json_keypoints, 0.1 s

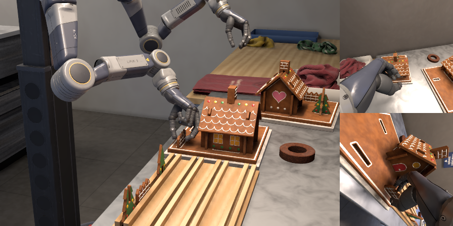R 444 -159 52, -1 -50 -86, 100 6 -5, 26, tips 15 26 124, 23 67 125, 4 67 124, -10 40 66, -22 39 60. L 514 282 252, 9 -49 -87, -98 -17 0, 12, tips 15 -33 124, 21 -60 125, 4 -61 125, -12 -61 121, -27 -63 109. Base. Camera 815 -1348 559, -31 89 -33, 95 32 0
{"right": {"points": [446.1, -98.4, 155.6, 421.7, -160.0, 53.1, 467.1, -157.4, 50.8], "thumb": [15.4, 26.2, 123.8], "index": [22.6, 66.7, 124.6], "middle": [4.1, 66.9, 124.3], "ring": [-9.8, 40.3, 65.8], "little": [-21.7, 39.1, 59.5]}, "left": {"points": [503.1, 340.7, 355.9, 498.1, 278.9, 252.0, 529.9, 284.5, 252.1], "thumb": [14.8, -33.1, 124.3], "index": [20.9, -60.2, 125.3], "middle": [4.1, -60.9, 124.8], "ring": [-12.2, -61.1, 121.3], "little": [-27.5, -63.0, 109.2]}, "base": [0.0, 0.0, 0.000]}

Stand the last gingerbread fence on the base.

{"right": {"points": [444.2, -101.5, 171.5, 418.9, -163.2, 69.0, 466.2, -160.5, 66.7], "thumb": [15.5, 26.1, 123.8], "index": [22.8, 67.7, 125.0], "middle": [5.0, 68.2, 124.9], "ring": [-9.8, 40.4, 65.1], "little": [-21.5, 39.1, 59.6]}, "left": {"points": [503.2, 340.5, 355.8, 498.1, 278.7, 251.8, 530.0, 284.4, 251.9], "thumb": [14.7, -33.0, 124.4], "index": [21.0, -60.3, 125.3], "ring": [-12.5, -61.0, 121.8]}, "base": [-0.1, 0.0, 0.000]}
